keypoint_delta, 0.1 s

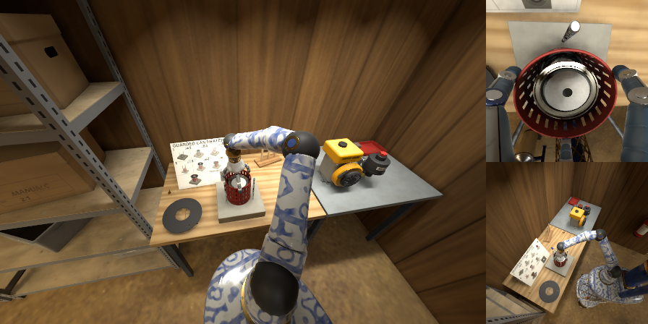R -27 645 586, 8 99 7, 94 -5 -34, 142, tips 0 -79 147, 69 38 146, -70 37 146. Base. Camera 842, 0 67 75, 100 0 0

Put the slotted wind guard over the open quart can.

R500493500496501502504500499t500497501i501500501m499501501
